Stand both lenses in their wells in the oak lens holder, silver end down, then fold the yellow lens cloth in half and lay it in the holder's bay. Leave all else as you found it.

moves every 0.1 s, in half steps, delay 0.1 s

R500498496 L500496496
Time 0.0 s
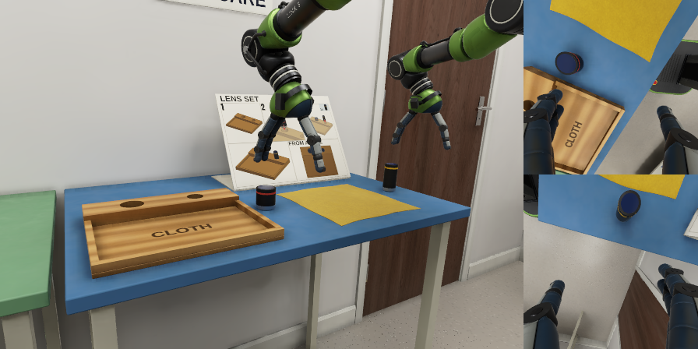C513 R624532514500600500425500566126t500425646i512574647m488574647e637454446 L518533431500600500575500434126t500575645i512426647m488426647e544437376

B503503499
B511510497
L500498496 B521519494
B532528492
B540535490
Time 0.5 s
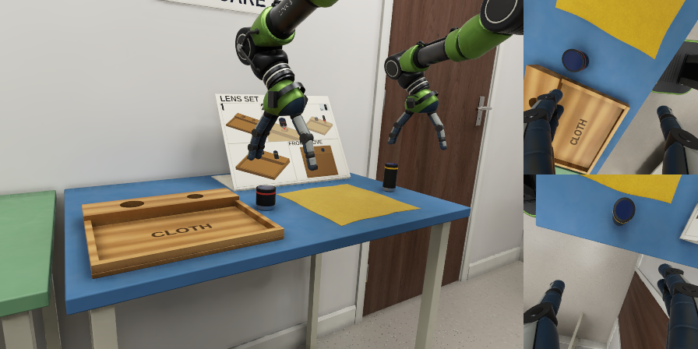C513 R617532514499600500426500567126t500425646i512574647m488574647e628454446 L510532432499600500574500433126t500575645i512426647m488426647e534436378

B545539488
B547541487
R504498500 B547541488
B544538489
B537533490
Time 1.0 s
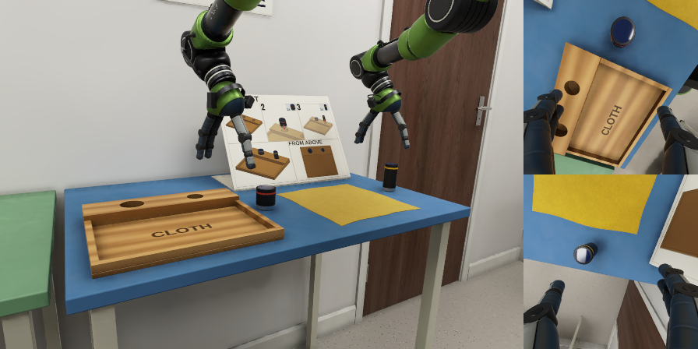C513 R591532515500600500429500570126t500425646i512574647m488574647e600454446 L480533438500600500571500430126t500575645i512426647m488426647e504437382

B529525492
B519517495
B509508498
hold
hold
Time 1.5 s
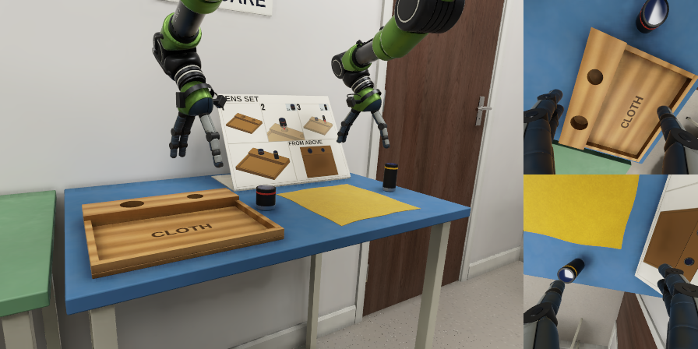C513 R582532515500600500430500571126t500425646i512574647m488574647e590454446 L470533441500600500570499429126t500575645i512426647m488426647e493437383

hold
hold
hold
L494500495
hold
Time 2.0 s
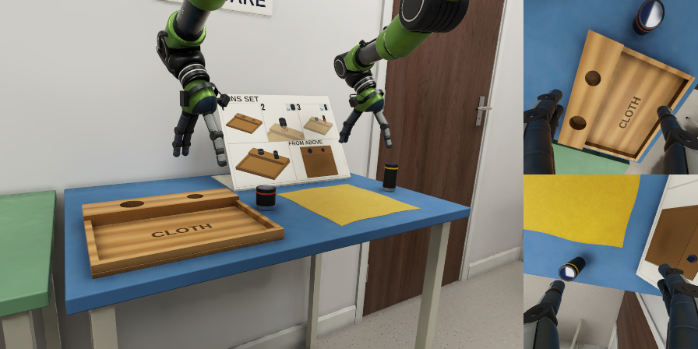C513 R582533516500600500430500571126t500425646i512574647m488574647e590454447 L471533440500600500570500429126t500575645i512426647m488426647e492436384

hold
hold
hold
hold
hold
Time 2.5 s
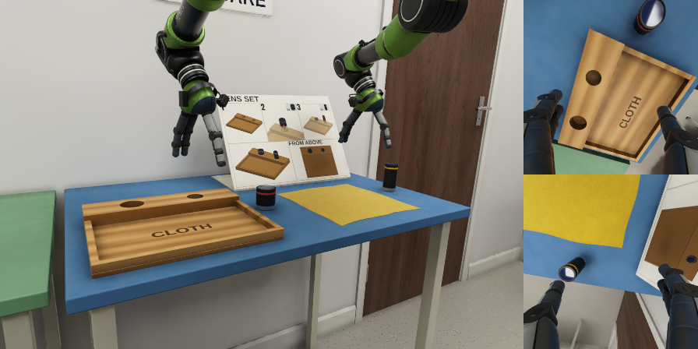C513 R583532515500600500430500571126t500425646i512574647m488574647e590454447 L471532440500600500570500429126t500575645i512426647m488426647e492437384

hold
R502498501506488501500t500507500i500493500m500493500 Lt500492500i500508500m500508500
R508496502512474503500t500512500i500488500m500488500 Lt500488500i500512500m500512500
R517490486508454502500t500511500i500489500m500489500 Lt500488500i500512500m500512500
R528482467501438498500t500511499i500490499m500490499 Lt500489500i500511500m500511500
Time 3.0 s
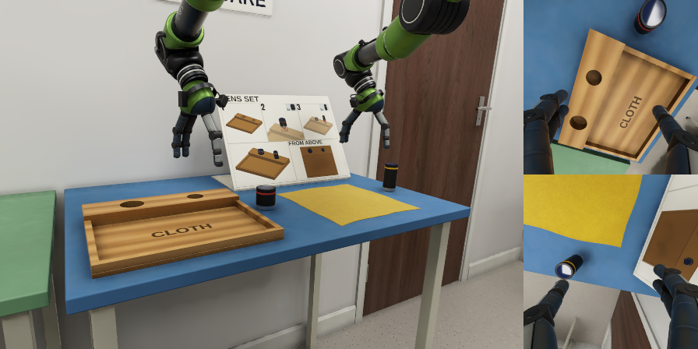C513 R583532516499600503422497563110t500435646i512563647m488563647e591456443 L471533440500600500570500429110t500564646i512437647m488437647e492437384

R533478456495426496500t500511500i500489500m500489500 Lt500489500i500511500m500511500
R536478455494420495500t500511500i500489500m500489500 Lt500489500i500511500m500511500
R536480459495418496500t500512500i500488500m500488500 Lt500489500i500511500m500511500
R534480463497418497500t500511500i500489500m500489500 Lt500498500i500499500m500499500
R534480463499416497500t500511500i500489500m500489500 Lt500492500i500506500m500506500
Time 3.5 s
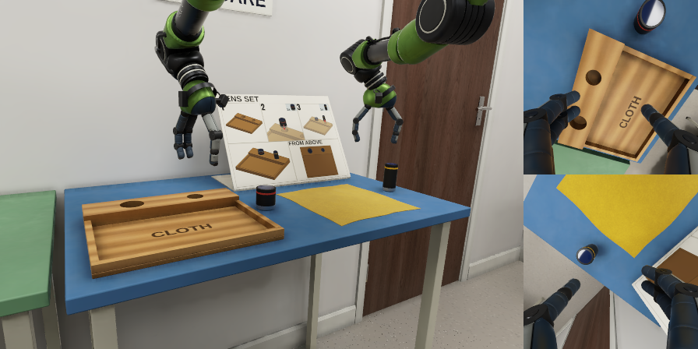C513 R590529508500600500401500515078t500452646i512547647m488547647e595463427 L471533440500600500570500429082t500550646i512451647m488451647e492436384

R535480466500416500500t500503500i500497500m500497500 Lt500498500i500503500m500503500
R534480465500420500500t500514498i500489499m500489499 Lt500496500
R533482467500426500500t500501500i500499500m500499500 Lt500498500
R528484469501440498500t500513498i500489499m500489499 Lt500485498i500510499m500510499
R525486474503454499500t500498500i500501500m500501500 Lt500498500i500503500m500503500
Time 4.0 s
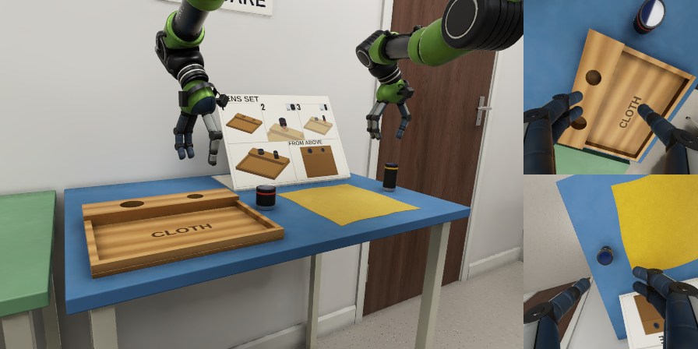C513 R596525502500600499407499463059t500462645i512538647m488538647e599467411 L471533440500600500570500429071t500544646i512455647m488455647e492436384

R516490483t500498500 Lt500492499i500508499m500508499
Rt500495501i500503500m500503500 Lt500506500i500497500m500497500
R502496495500496500500 Lt500505500
hold
hold
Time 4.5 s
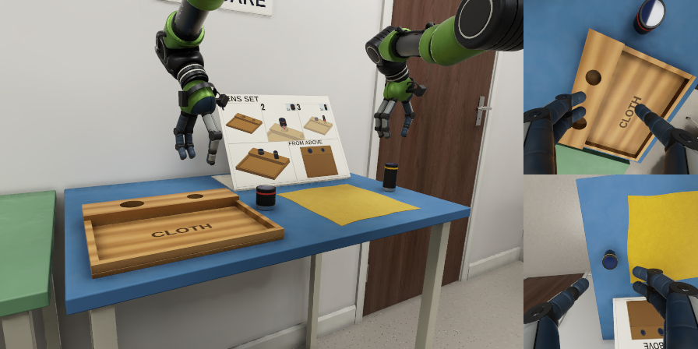C513 R598524500500600500412500452060t500460646i512538646m488538646e600468407 L471533440500600500570500429071t500545645i512456646m488456646e492436384

hold
hold
hold
R500498496
R501496494
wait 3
R499498497
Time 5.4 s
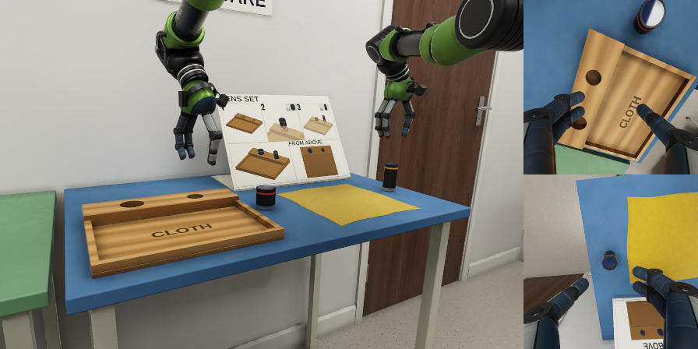C513 R598524500500600500412500452060t500460646i512538646m488538646e600468406 L471533440500600500570500429072t500545645i512456646m488456646e492436384

R499504497 L502502496e498502504
R499518497e498518504 L502516496e498514504
R501536498e499536502 L502536496e497528507
R501554498e499550502 L502554496e494532513
R501564498e499556502 L500564496e488528521
R499564497e499556502 L500564496e489530519
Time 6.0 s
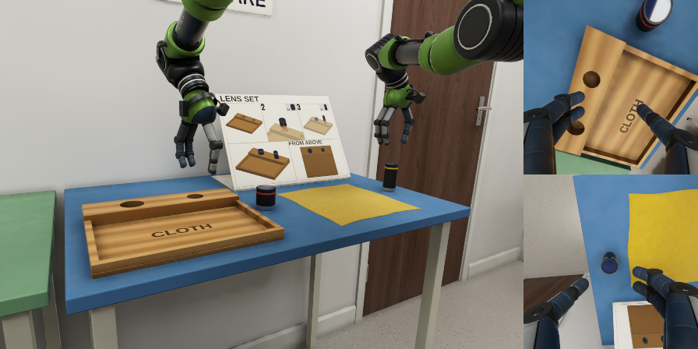C513 R598532500500600500412500452060t500460646i512538646m488538646e600474406 L471540440500600500570500429072t500545645i512456646m488456646e492441385

R499554497e499556502 L500554496e499552502
R499534497e499550502 L502534496e507568485
hold
hold
hold
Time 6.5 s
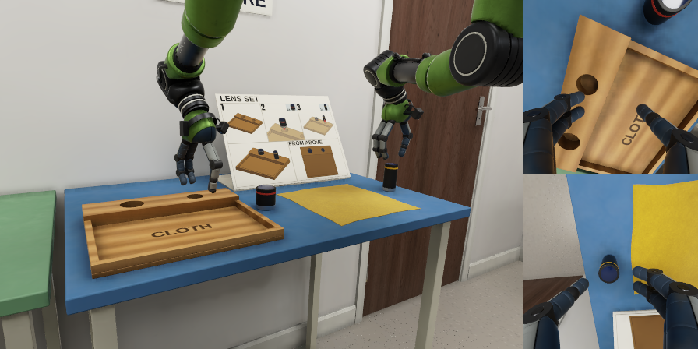C513 R598539500500600500412500452060t500460646i512538646m488538646e600483406 L471547440500600500570500429072t500545645i512456646m488456646e492451384

hold
R501500498 L500498496
hold
R501504498t500505500i500495500m500495500
R502524501
R501546503t500505500
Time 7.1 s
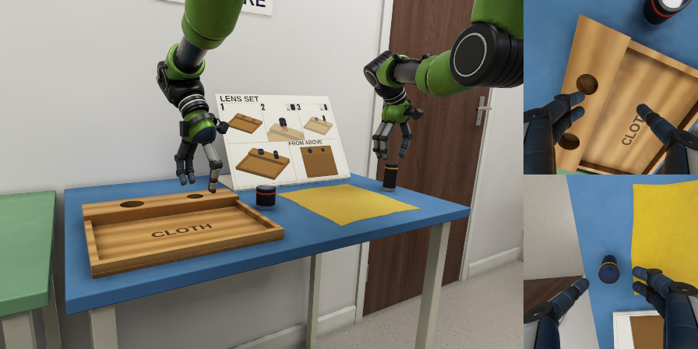C513 R598540500500600500412500452055t500463646i512535646m488535646e600483406 L471547440500600500570500429072t500545645i512456646m488456646e492451384

R501562503500498500500t500504499
R502560501t500512498i500491499m500491499
R501542498t500504500i500497500m500497500
R502522496t500509498i500492499m500492499
Rt500495501i500503501m500503501
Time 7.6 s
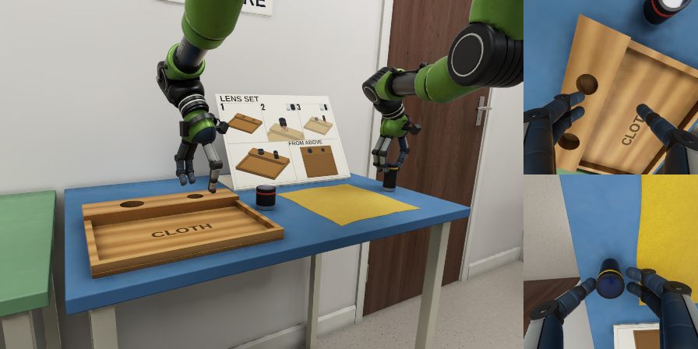C513 R599550501500600500413500451040t500472645i512529646m488529646e600482408 L471547440500600500570500429072t500545645i512456646m488456646e492451384

hold
Rt500493502
Rt500500501i500499500m500499500
Rt500505500i500495500m500495500
hold
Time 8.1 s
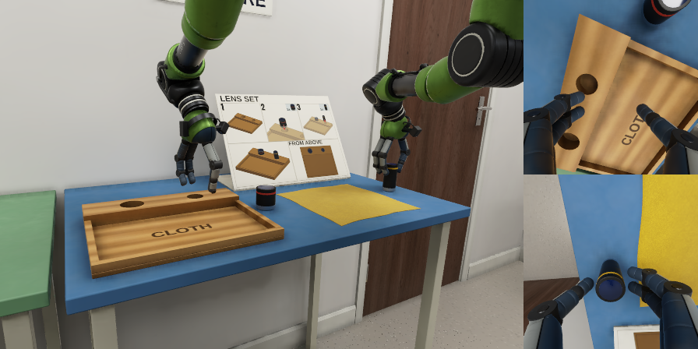C513 R599550500500600500413500451043t500469646i512530647m488530647e600482408 L471547440500600500570500429072t500545645i512456646m488456646e492451384

Rt500506500i500495500m500495500
Rt500505500i500495500m500495500
Rt500505500i500495500m500495500
Rt500501500i500495500m500495500
Rt500499500i500495500m500495500
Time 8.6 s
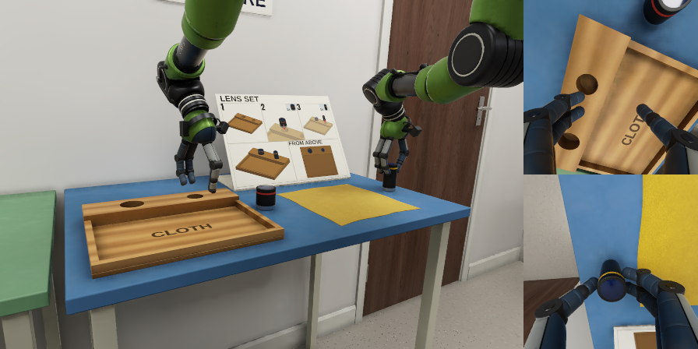C513 R599550501500600500413500451030t500475646i512523647m488523647e600482408 L471547440500600500570500429072t500545645i512456646m488456646e492451384

Rt500502500i500499500m500499500
Rt500508498i500497499m500497499
Rt500514496i500494498m500494498
Rt500516495i500490497m500491497
Rt500513495
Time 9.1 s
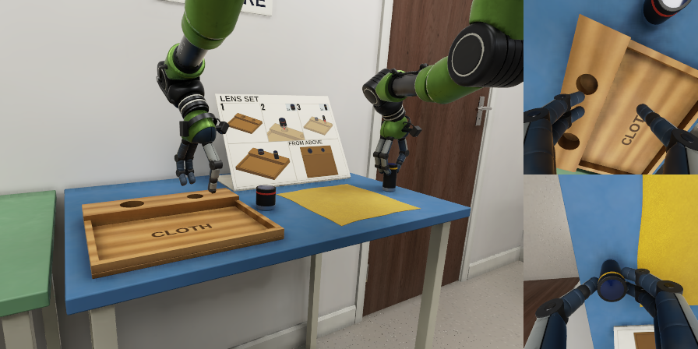C513 R599550501500600500413500451027t500478645i512523647m488522647e600482408 L471547440500600500570500429072t500545645i512456646m488456646e492451384

R499484497t500513495i500488496m500489496 L505498498500508500500
R499464497 L513496501500522500500
R493442497500490500500t500513496 L524496505500542500500
R485432495500472500500 L533494509500558500500
R468434492500452500500 L542494510500570500500
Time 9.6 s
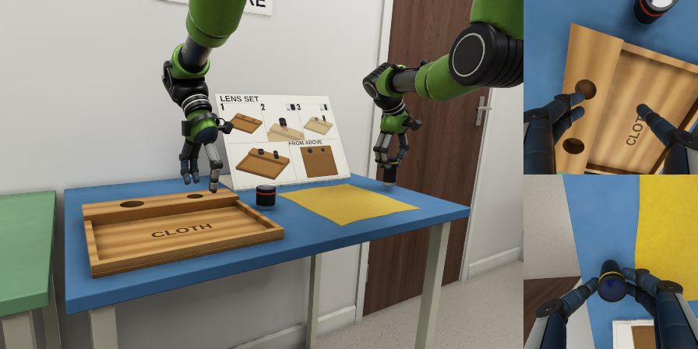C513 R598544500500600500415500447027t500478645i512522647m488522646e600483406 L473547441500600500556500417072t500545645i512456646m488456646e494449387

R452446489500438500500 L544492514500578500500
R439464485500430500500 L547492513500580500500
R429478483500426500500 L547492513500582500500
R424488483502424501500 L547492513500582500500
R423490480502424501500 L546492514500582500500
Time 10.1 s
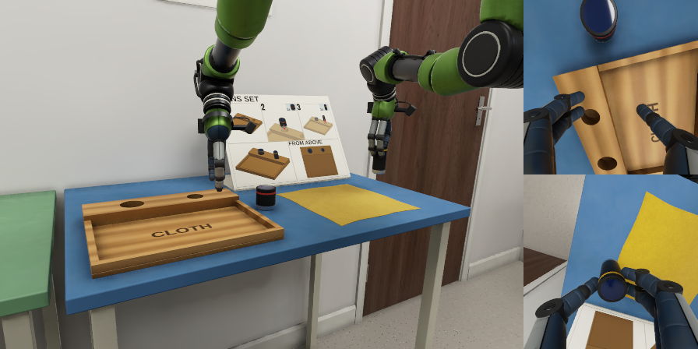C513 R586537498500600499448500415027t500478645i512522647m488522646e602483400 L482546445500600500505500400072t500545645i512456646m488456646e503451389

R427492482502426501500 L547494513500582500500
R431492484502430501500 L546494514500582500500
R439494485500444500500 L547494513500584500500
R447494487499460502500 L546494514502584501500
R461496489499476502500 L546494514500584500500
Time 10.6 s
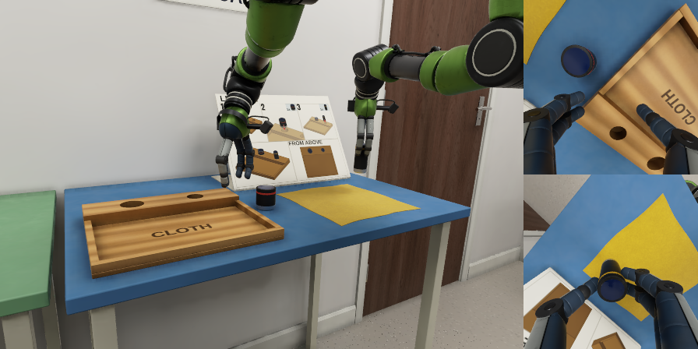C513 R573536495501600500489500401027t500478645i512522647m488522646e602483397 L491545449500600500450500413072t500545645i512456646m488456646e513457385

R477496494 L544494514500582500500
L546494514500582500500
L546494514500582500500
L544494514500580500500
L543494513502576501500
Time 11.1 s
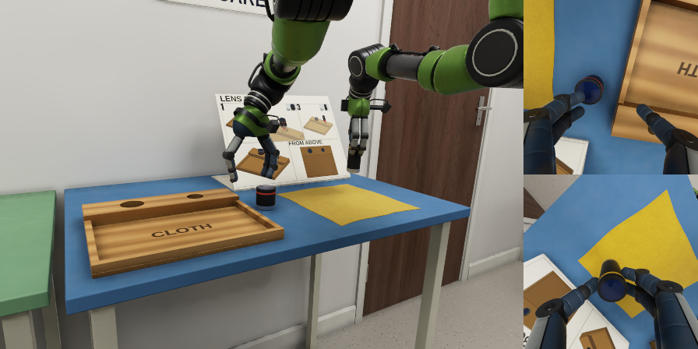C513 R570536495500600500494500400027t500478645i512522647m488522646e602483398 L500545452500600499411500454072t500545645i512456646m488456646e520464378

L539494511502564501500
L537496510502548501500
L529496509500530500500
hold
L508498502
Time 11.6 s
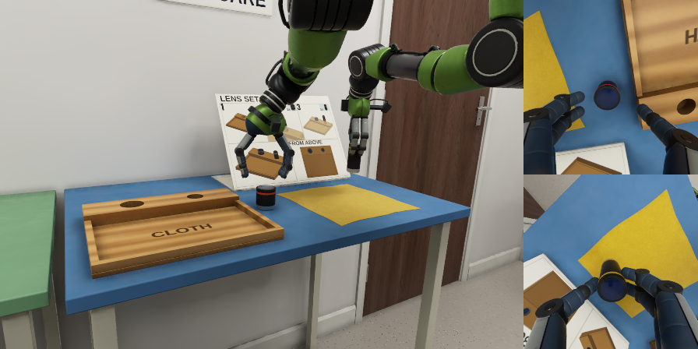C513 R570536495500600500494500400027t500478645i512522647m488522646e602483398 L507544455500600499401500484072t500545645i512456646m488456646e524467374

hold
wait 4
L500496496
hold
hold
L500498496
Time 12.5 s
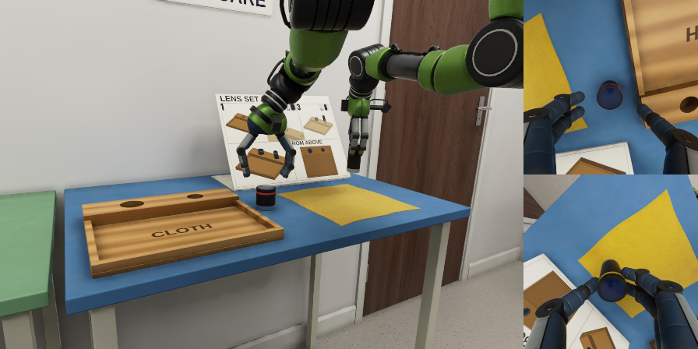C513 R570536495500600500494500400027t500478645i512522647m488522646e602483398 L507544455500600499401500485072t500545645i512456646m488456646e524467374

hold
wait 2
L501522498t500495500i500505500m500505500
L503546499
L503562497t500495500i500505500m500505500
L503562497503500499500t500498500i500501500m500501500
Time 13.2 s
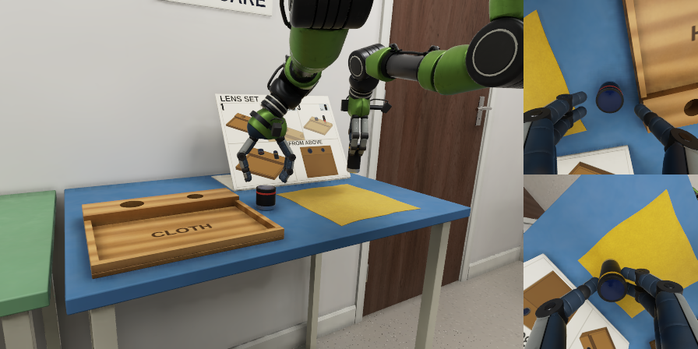C513 R570536495500600500494500400027t500478645i512522647m488522646e602483398 L508549455500600499401500484063t500541645i512460646m488460646e524465376

L503544499t500494500i500505500m500505500
Lt500497500i500502500m500502500
Lt500492499i500506500m500506500
L500500496500500500500t500501500i500499500m500499500
Li500499500m500499500
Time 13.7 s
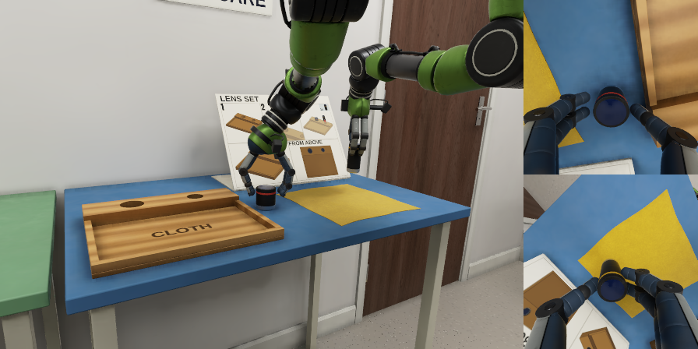C513 R570536495500600500494500400027t500478645i512522647m488522646e602483398 L508555455500600500401500485053t500535645i512464647m488464647e524463379

hold
Lt500495500i500505500m500505500
Lt500495500i500505500m500505500
Lt500495500i500505500m500505500
Rt500512497i500488496 Lt500495500i500505500m500505500
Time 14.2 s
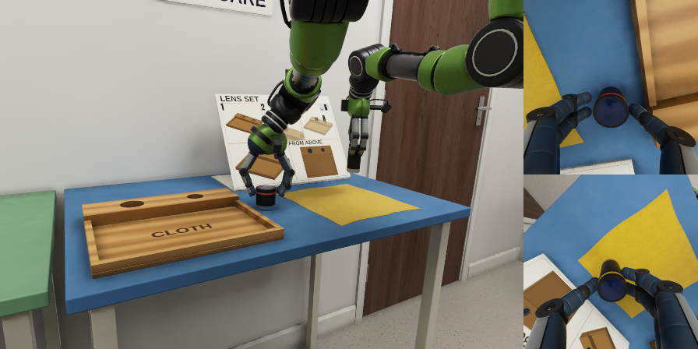C513 R570536495500600500494500400027t500478645i512522647m488522646e602483398 L508555455500600500401500485049t500533645i512467647m488467647e524463379

Lt500495500i500505500m500505500
Lt500498500i500505500m500505500
Lt500501500i500505500m500505500
Li500505500m500501500
Li500505500
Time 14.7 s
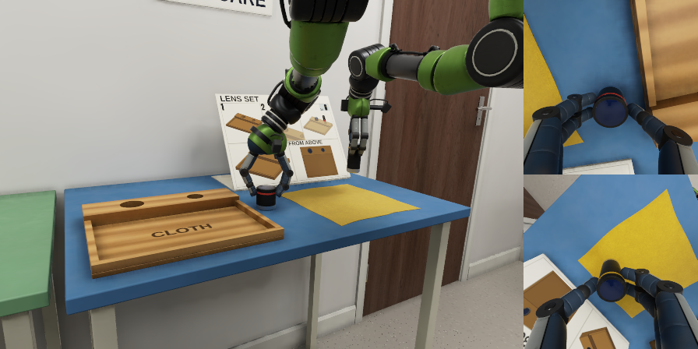C513 R570536495500600500494500400027t500477646i512522646m488521646e602483398 L508555455500600500401500485042t500532646i512473647m488472647e524463379

Lt500497500i500501500m500502500
Lt500491498i500504499m500506499
Lt500486497i500507498m500510498
L499484497t500486496i500509497m500510497
L499458497t500491498i500506498m500507498
L481434494500498500500
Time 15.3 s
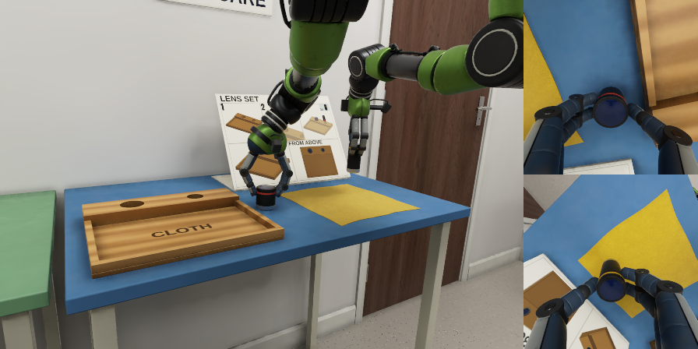C513 R570536495500600500494500400027t500477646i512522646m488521646e602483398 L508553455500600500401500484039t500529645i512474647m488472647e524464378

L450420484500494500500t500492498i500507498
L412430471500492500500t500491498i500508498m500509498
L383452462500490500500t500489498i500509498m500510498
L363474457500488500500t500488497i500510497m500511497
L354486458500488500500
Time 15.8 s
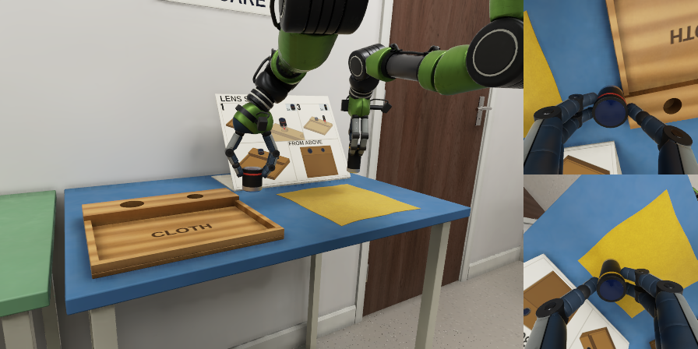C513 R570536495500600500494500400027t500477646i512522646m488521646e602483398 L494542451501600500402500480039t500529645i512474646m488472647e518469369

L351490456500488500500
L351492456499488502500
L353492455501488503500
L357492457501488503500
L373492460502488501500
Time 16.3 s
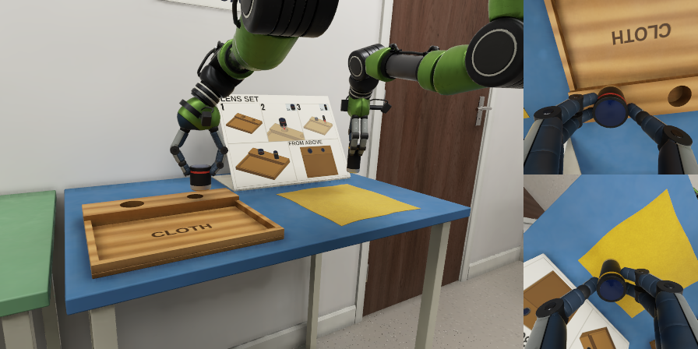C513 R570536495500600500494500400027t500477646i512522646m488521646e602483398 L465541443501600500404501472039t500529645i512474646m488473646e507469367

L397494466
L428496476
L460496486499498502500
hold
hold
